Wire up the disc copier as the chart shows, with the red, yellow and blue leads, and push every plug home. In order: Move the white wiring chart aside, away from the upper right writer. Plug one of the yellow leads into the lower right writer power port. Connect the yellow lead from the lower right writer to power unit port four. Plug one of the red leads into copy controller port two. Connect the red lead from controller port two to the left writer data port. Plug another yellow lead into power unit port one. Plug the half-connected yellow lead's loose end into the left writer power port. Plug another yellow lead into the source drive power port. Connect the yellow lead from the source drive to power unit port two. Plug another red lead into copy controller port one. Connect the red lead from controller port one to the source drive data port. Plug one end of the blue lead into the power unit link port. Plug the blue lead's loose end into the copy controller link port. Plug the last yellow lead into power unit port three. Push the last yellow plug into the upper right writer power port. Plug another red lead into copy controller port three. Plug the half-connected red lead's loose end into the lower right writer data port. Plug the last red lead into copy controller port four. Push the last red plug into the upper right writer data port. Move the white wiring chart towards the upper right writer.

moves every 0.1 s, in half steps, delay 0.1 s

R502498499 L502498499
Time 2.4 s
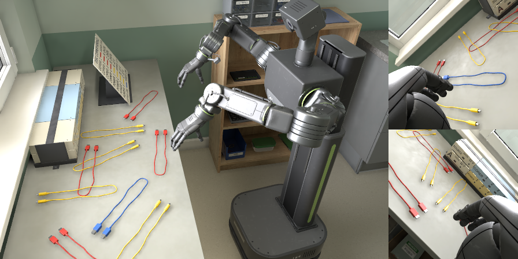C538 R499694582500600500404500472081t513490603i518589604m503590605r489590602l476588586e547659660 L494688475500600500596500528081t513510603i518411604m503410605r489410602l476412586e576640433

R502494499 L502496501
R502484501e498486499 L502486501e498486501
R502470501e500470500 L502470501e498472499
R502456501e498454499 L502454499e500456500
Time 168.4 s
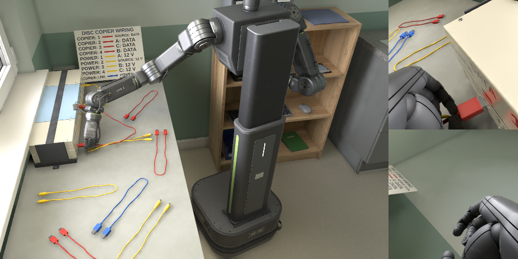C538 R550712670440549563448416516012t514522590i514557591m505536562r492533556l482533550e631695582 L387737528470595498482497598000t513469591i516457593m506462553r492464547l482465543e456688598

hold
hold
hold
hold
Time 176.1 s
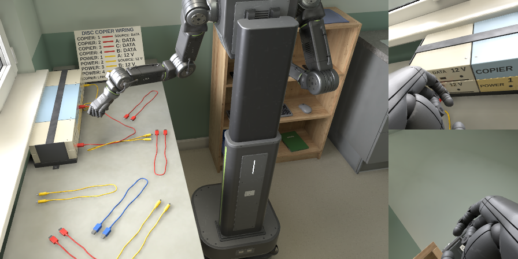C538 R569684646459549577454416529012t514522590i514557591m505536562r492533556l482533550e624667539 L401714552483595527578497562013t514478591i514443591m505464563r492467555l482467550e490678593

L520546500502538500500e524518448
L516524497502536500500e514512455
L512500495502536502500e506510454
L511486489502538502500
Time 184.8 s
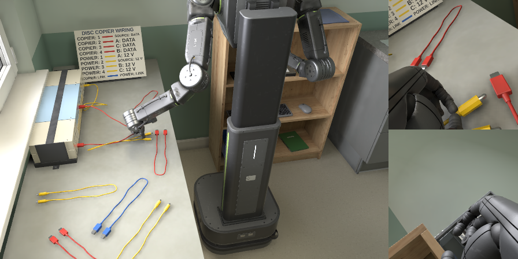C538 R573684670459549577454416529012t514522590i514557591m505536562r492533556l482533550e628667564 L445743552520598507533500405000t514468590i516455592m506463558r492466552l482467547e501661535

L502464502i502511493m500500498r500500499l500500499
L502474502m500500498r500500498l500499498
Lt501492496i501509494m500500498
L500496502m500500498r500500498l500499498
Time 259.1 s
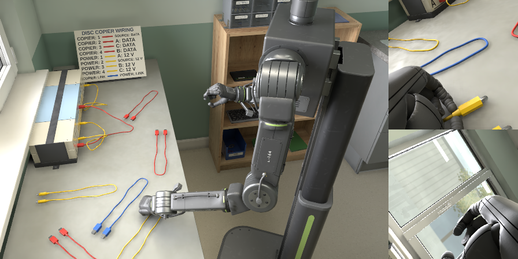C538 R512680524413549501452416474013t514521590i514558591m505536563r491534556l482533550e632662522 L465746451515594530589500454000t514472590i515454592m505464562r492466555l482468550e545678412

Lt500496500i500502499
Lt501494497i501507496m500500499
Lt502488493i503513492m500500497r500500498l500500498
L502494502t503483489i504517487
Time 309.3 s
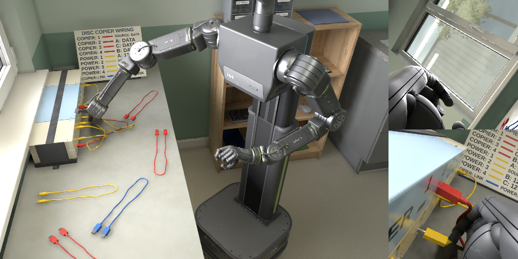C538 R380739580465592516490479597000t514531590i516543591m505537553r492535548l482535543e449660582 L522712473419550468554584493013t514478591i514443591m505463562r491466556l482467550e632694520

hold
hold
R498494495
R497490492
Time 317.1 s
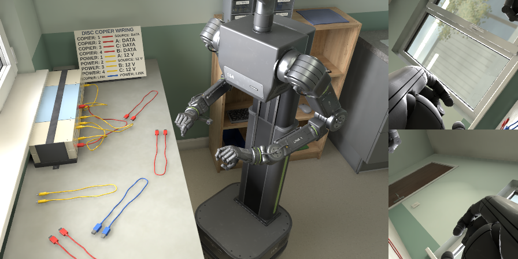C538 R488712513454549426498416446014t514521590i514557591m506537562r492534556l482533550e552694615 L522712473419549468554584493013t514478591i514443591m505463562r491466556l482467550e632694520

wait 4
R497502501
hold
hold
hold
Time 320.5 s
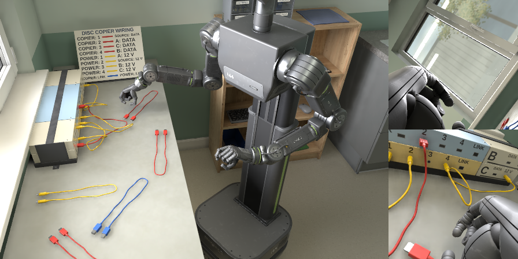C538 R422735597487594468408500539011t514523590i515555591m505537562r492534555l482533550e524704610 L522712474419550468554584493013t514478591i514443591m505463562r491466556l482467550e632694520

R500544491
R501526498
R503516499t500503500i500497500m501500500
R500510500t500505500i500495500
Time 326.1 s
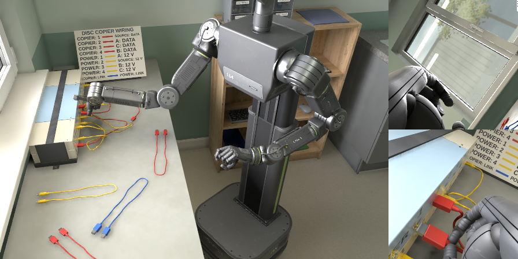C538 R382728573469595494485501599000t514531591i516543592m506538553r491536547l482535543e476691551 L521712473419550468554584493013t514478591i514443591m505463562r491466556l482467550e632694520

R494498499
R496498500
Rt502510495i502490494
R496498498t502512493i502489492
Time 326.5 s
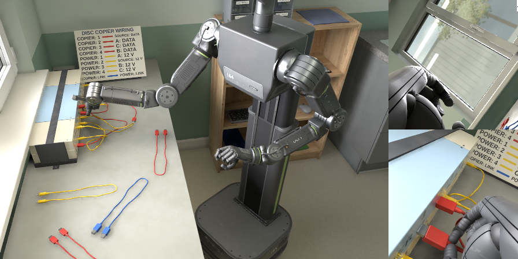C538 R381728573469595494485501599000t514531591i516543592m506538553r491536547l482535543e474690551 L522712473419550468554584493013t514478591i514443591m505463562r491466556l482467550e632694520

Rt503514492i503487491
Rt503515491i503486490
Rt503516490i503485489
Rt504518488i504483487
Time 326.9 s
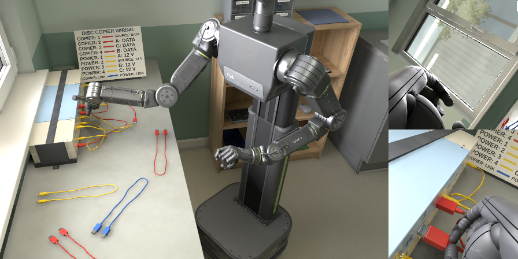C538 R381728573469595494485501599000t513531591i516543592m506538553r491536547l482535543e474690551 L522712473419550468554584493013t514478591i514443591m505463562r491466556l482467550e632694520

R498496499
R498492499
R497488496
R497488496
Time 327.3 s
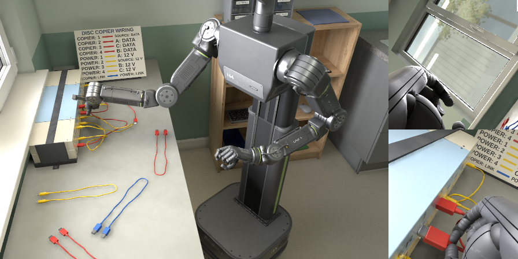C538 R381728573469595494485501599000t513531591i516543592m506538553r491536547l482535543e474690551 L522712473419550468554584493013t514478591i514443591m505463562r491466556l482467550e632694520

R495488496
R495488496
R494488495
R492492494
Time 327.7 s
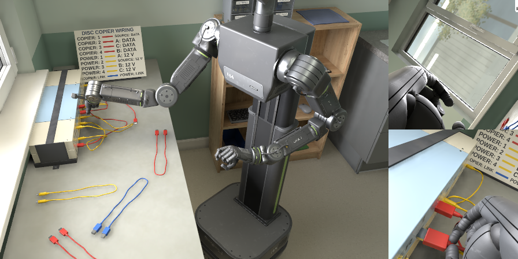C538 R381726573469595494485501599000t512531591i516543592m506538553r491536547l482535543e474689551 L522712474419549468554584493013t514478591i514443591m505463562r491466556l482467550e632694520

R489494495
R486496493
R484496492
R483498490
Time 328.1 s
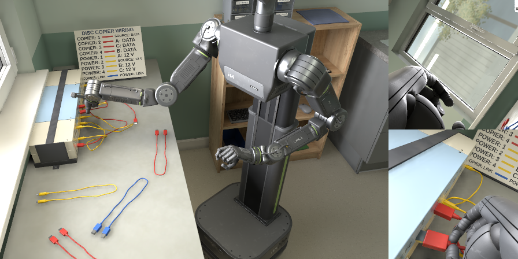C538 R380725573470595494485501599000t512532591i516544592m506538553r491536547l482535543e473689551 L522712474419549468554584493013t514478591i514443591m505463562r491466556l482467550e632694520

R481500489
R479500488
R495504496500500500500
hold
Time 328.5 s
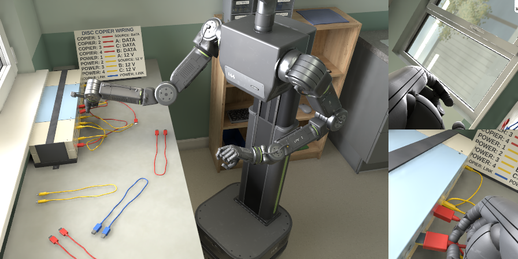C538 R380725574469595494485501599000t511532590i516544592m506538553r491536547l482535543e472688552 L523712474419549468554584493013t514478591i514443591m505463562r491466556l482467550e632694520

R495506496
hold
hold
hold
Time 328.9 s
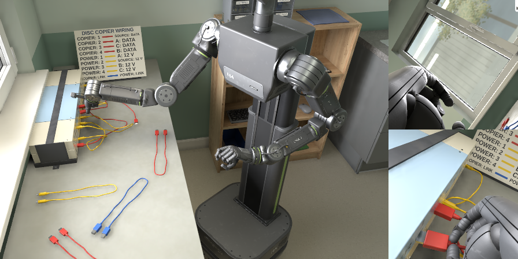C538 R380726574470595494485501599000t511532591i516544592m506538553r491536547l482535543e473689551 L522712474419549468554584493013t514478591i514443591m505463562r491466556l482467550e632694520

hold
R496498494
R502498496
R506498496
R507500499
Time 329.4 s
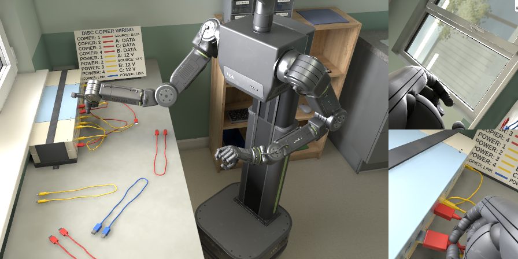C538 R380725573469595494485501599000t512532591i516544592m506538553r491536547l482535543e473689551 L522712473419550468554584493013t514478591i514443591m505463562r491466556l482467550e632694520

hold
Rt505514492i503486491
Rt504509495i502491494
Rt504508496i502492495
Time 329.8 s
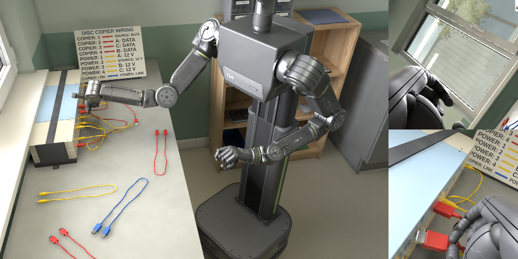C538 R381726573469595494485501599000t512532591i516543592m506538553r491536547l482535543e474690551 L521712473419550468554584493013t514478591i514443591m505463562r491466556l482467550e632694520

Rt503505497i501494497m500500501r500500501
Rm500499502r500499502l501499502
R504496502
R505496503
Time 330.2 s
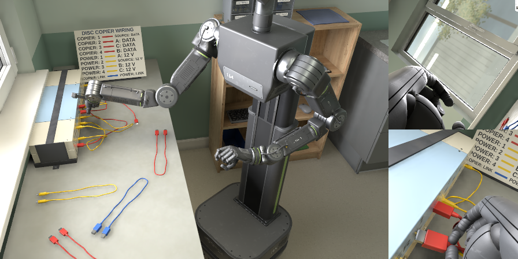C538 R381726573469595494485501599000t512530591i516543592m506537554r492535548l482535544e474690551 L521712473419550468554584493013t514478591i514443591m505463562r491466556l482467550e632694520

Rt503508496i501493495m499500501
hold
R502498501t503509496i500492495l500500499
Rt503510495m500500499r500501499
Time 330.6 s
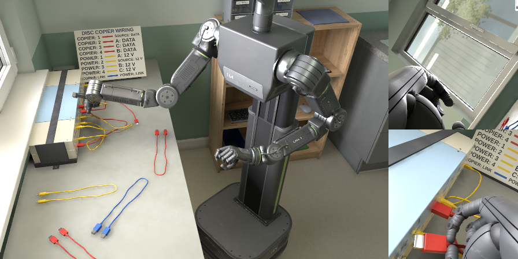C538 R381725574469595494485501599000t512531591i520542592m505537555r492535549l482534545e475690551 L521712473419550468554584493013t514478591i514443591m505463562r491466556l482467550e632694520

hold
hold
R504498502501508498500i500492494m500501499r500500499l500501499
R507498503499514497500e491486487
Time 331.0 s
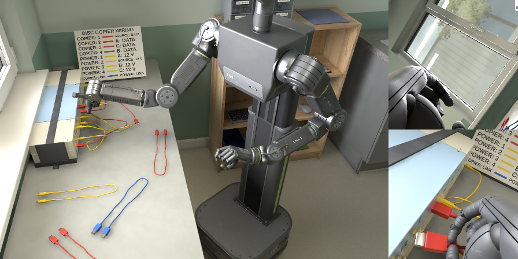C538 R381725574470595494485501599000t512531591i518542592m505537554r492536548l482534544e475690551 L521712473419550468554584493013t514478591i514443591m505463562r491466556l482467550e632694520

R509500504499522497500t504508496i500493495e488478479
R509498504498524499500t504505498i501495497m500500501r500500501l500500501e487474476
R509500504499524497500e484474482
R506498505499520497500m500499502r500499502l501499502e484478488
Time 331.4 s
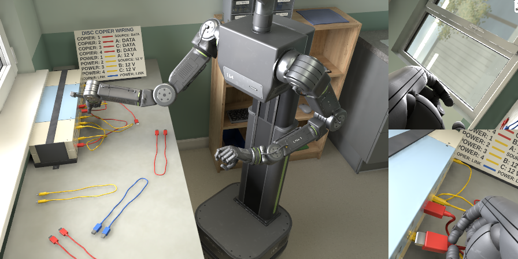C538 R382726575470595497499502600000t511531591i516543592m505538554r492536548l482535543e473687548 L521712473419550468554584493013t514478591i514443591m505463562r491466556l482467550e632694520

R505498503499514497500e487484494
R504498502t503507497i501494496m500499502
R502498501500502500500
Rt504508496i502492495m500501500r500501500
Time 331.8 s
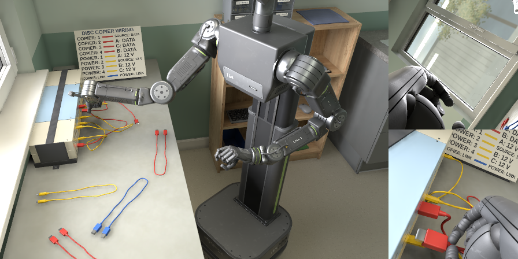C538 R383726575472596499507503600000t512531591i516543592m505537556r492535549l482534545e470684546 L521712473419550468554584493013t514478591i514443591m505463562r491466556l482467550e632694520

hold
Rt504509495i502491494m500501498r500501498l500500499
R503500495
R499504488e497492492
R497504488e493488490
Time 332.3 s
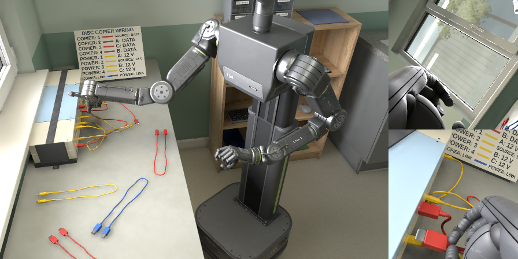C538 R383726575471596499506503600000t512531591i516543592m505538554r492536548l482534544e470684546 L521712473419550468554584493013t514478591i514443591m505463562r491466556l482467550e632694520

R495502491t504510495m500500499l500501499e491484491
R493498497e491484496
R494498499e491486496
R494498499e491488496
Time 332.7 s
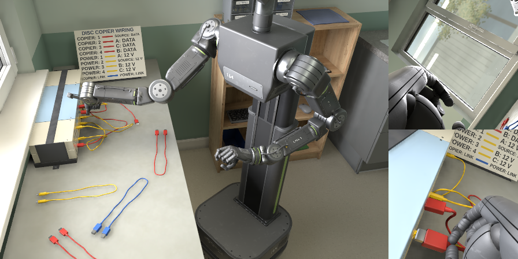C538 R382727573471596499506503600000t512531591i516543592m505538553r492536548l482535543e469681545 L521712473419550468554584493013t514478591i514443591m505463562r491466556l482467550e632694520

R494496499e491488496
Ri502490494r500501499e492490498
Rt504512493i502489492
Rt505514492i503487491
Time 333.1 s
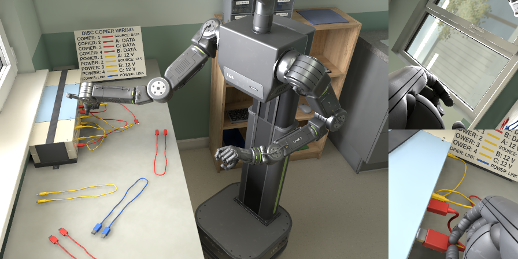C538 R381727573471596499506503600000t512531591i516543592m505538553r492536547l482535543e468679544 L522712473419550468554584493013t514478591i514443591m505463562r491466556l482467550e632694520

Rt505516491i503486489
Rt505517490i503484488
R498498499t506518489i504484487
R500498500t506518488i504483486
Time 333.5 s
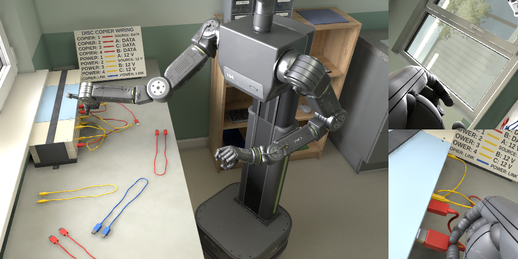C538 R381727573471596499507503600000t511531591i516543592m505538553r492537547l482535543e468679544 L522712473419550468554584493013t514478591i514443591m505463562r491466556l482467550e632694520

R504498500
R508498502t505515491i503486489
R512498503t505512493i503489492r500499501
R512498503t505509496i502492495m500500501
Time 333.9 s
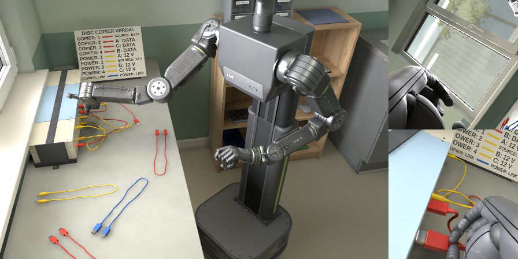C538 R381727573471596499506503600000t511532591i516543592m505538553r492537547l482535543e468679544 L521712473419550468554584493013t514478591i514443591m505463562r491466556l482467550e632694520

Rt504505498i501495497l500499501
Rm500500502r500499502l500499502
Rm500500502
Rm500499502
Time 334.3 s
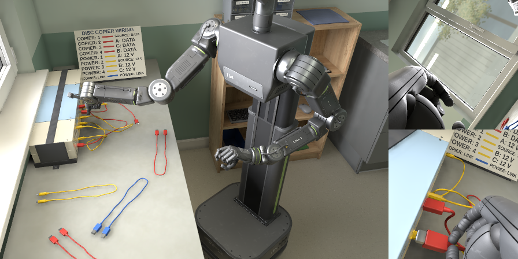C538 R382727573471596499506503600000t511531591i516543592m505537554r492535548l482534544e469680543 L521712473419550468554584493013t514478591i514443591m505463562r491466556l482467550e632694520

Rt503507497i501493496
R502500501498500499500
R501502503498502499500t504508496i502492495m500501499r499501499
R501502503498502499500
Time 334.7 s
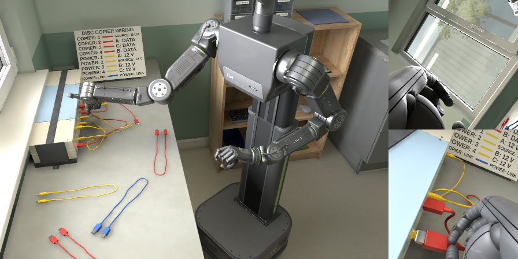C538 R382727573471596499506503600000t512531591i517543592m505537556r492535549l482534545e469680543 L521712473419550468554584493013t514478591i514443591m505463562r491466556l482467550e632694520

R501500503t504510495i502491494m500501498l501501499
R499498502
R498498499m500500498r500500498l500501498
R496498498
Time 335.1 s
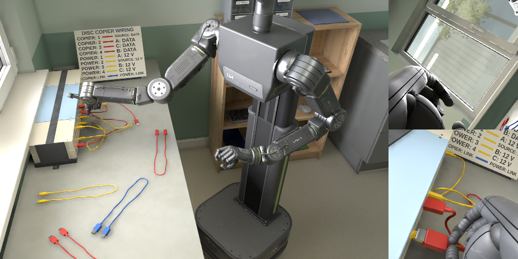C538 R382727574472596498507504600000t512531591i516543592m505538554r491536549l482535544e469680544 L521712473419550468554584493013t514478591i514443591m505463562r491466556l482467550e632694520

R494498499
R494498499
R494498499
Rt504510494i502490493r500501500
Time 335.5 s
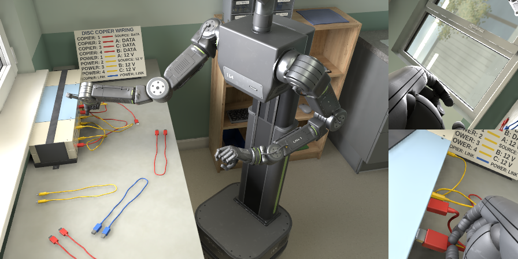C538 R381727574472596499507504600000t511531591i516543592m505538553r491536547l481535543e467679545 L521712473419550468554584493013t514478591i514443591m505463562r491466556l482467550e632694520

Rt505512493i503489492
Rt505514492i503487491
Rt505516491i503486489
Rt505516490i503485488
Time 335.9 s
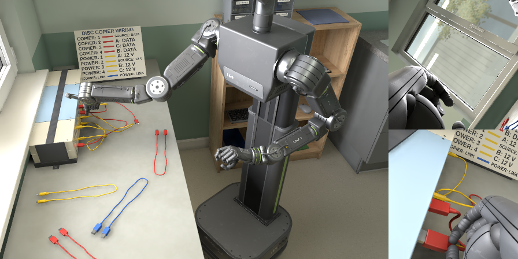C538 R380727573472596498507504600000t511531591i516543592m505538553r491536547l481535543e467679545 L521712473419550468554584493013t514478591i514443591m505463562r491466556l482467550e632694520

Rt506517490i504484488
R500494500t505514492i503487490m500500501
R499492497t504511494i502490493r500499501l501499501
R499490497t504507496i501493495m500500502r500499502l501499502
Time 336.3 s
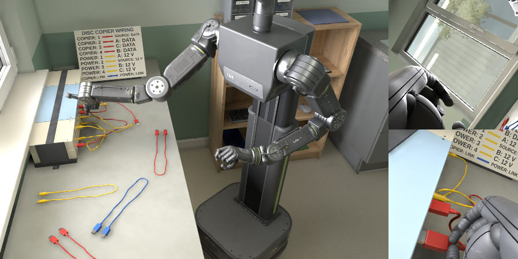C538 R380727573472596498507504600000t511532591i516543592m505538553r491536547l481535543e467679545 L521712473419550468554584493013t514478591i514443591m505463562r491466556l482467550e632694520

R498488495t504505497i501494496m500499503r500499503l501499503
R498488495
R496488494t503506497m500500503r500499502l500499502e495488491
R497492496t504508497i502493496m500500502e494488493
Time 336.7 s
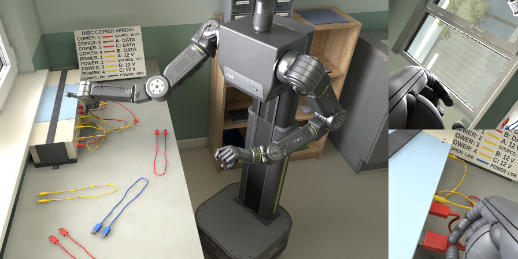C538 R380726573472596499507504600000t511531591i516543592m505537556r491535550l482534546e467678545 L521712473419550468554584493013t514478591i514443591m505463562r491466556l482467550e632694520

R495494497t505508496i502492495e492484494
R492498498t504509496i502491495
R488498497t504510495i502490494
R486500496
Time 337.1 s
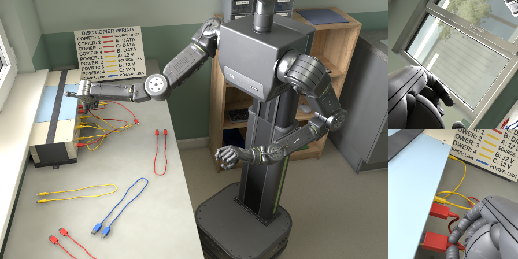C538 R380725573472596499508504600000t511531591i516544592m505537557r492534551l482533547e466676543 L522712473419549468554584493013t514478591i514443591m505463562r491466556l482467550e632694520

R486500496t505511494i502489493m500500499r500500499l501501499
R484500497
R482500496t505511493i502487492
R481500493
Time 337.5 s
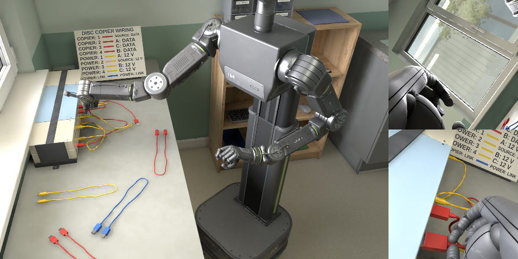C538 R379725573472596499508504600000t511532591i516545592m505537557r492534550l482534546e465675544 L522712474419549468554584493013t514478591i514443591m505463562r491466556l482467550e632694520

Rt506512493i503486491m500501499r500501499l500500499
Rt506513492i503485490
hold
Rt506514491i504484489m500500499r500500499
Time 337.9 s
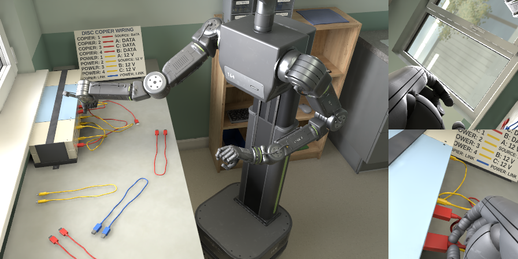C538 R379725573472596499508504600000t510532591i516545592m505537556r492535549l482534545e464675545 L522712474419549468554584493013t514478591i514443591m505463562r491466556l482467550e632694520

hold
R487500494t506515490i504483488m500500499l500501499
R490502493
R493502492t506517489i504482487m500500499r500501499
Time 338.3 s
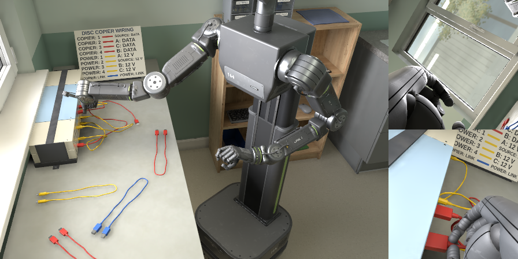C538 R379725572472596499508504600000t511532591i516545592m506537555r492535549l482535544e464675545 L522712473419549468554584493013t514478591i514443591m505463562r491466556l482467550e632694520

R494502493
R494502493t506518488i504481486m500500499r500501499l500500499
hold
R492500494
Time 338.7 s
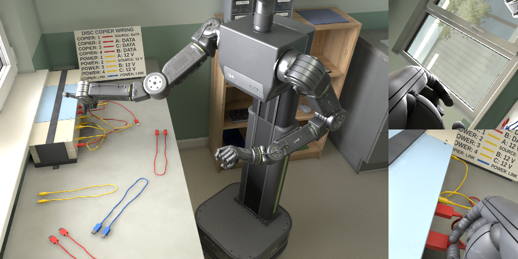C538 R379725572472596499508504600000t511533591i516545593m506537554r492536548l482535543e465675544 L522712474419549468554584493013t514478591i514443591m505463562r491466556l482467550e632694520

R490498493
hold
R489496495
hold
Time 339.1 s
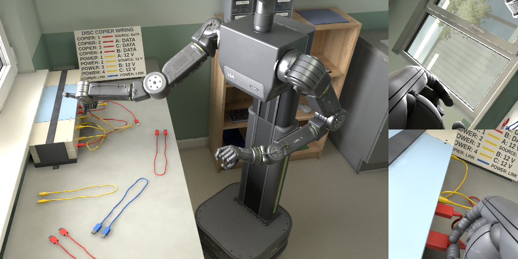C538 R379725572472596499508504600000t511533591i516545593m506537554r492536547l481535543e464675545 L522712474419549468554584493013t514478591i514443591m505463562r491466556l482467550e632694520

R488498497
R488500497
R489502495
hold
R489500495
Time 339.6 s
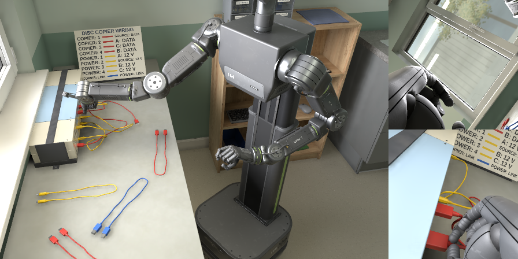C538 R379725572472596499508504600000t511533591i516545593m506537554r492536547l481535543e464675545 L522712473419549468554584493013t514478591i514443591m505463562r491466556l482467550e632694520

hold
hold
R497498496t506516488i504482486
R504498500t505508493i502491492m500500502r500499502l501499502
R506498501t504496498i500505497m500499506r500499503l500499503
